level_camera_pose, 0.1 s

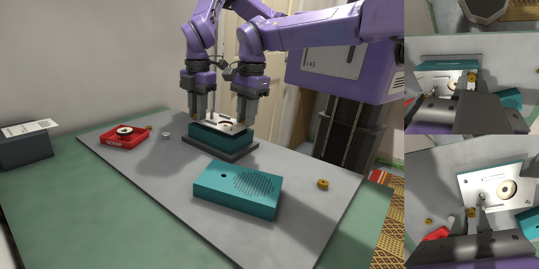R -9 229 639, 0 100 0, 73 0 -68, 21. L 124 229 602, -1 100 0, 56 0 -83, 21. Base. Camera 325, 1 42 91, 100 -2 0
R498557410500600500573500432021 L531557400499600500556500417021 B500500500

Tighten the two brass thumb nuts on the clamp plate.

R497557409500600500573500431011 L531557401499600500556500417011
